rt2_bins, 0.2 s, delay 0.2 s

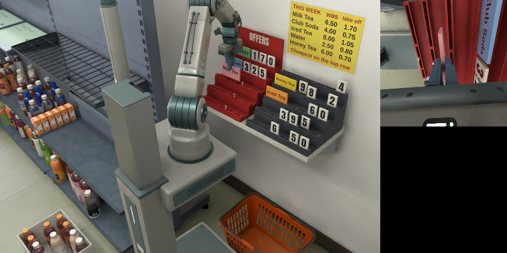R 534 303 188, 0 -1 -100, 100 8 0, 5. Base. Camera -551 -884 1016, 46 67 -58, 79 -61 -7

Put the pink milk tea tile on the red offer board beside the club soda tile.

0 131 138 123 128 128 128 255 128 128 128
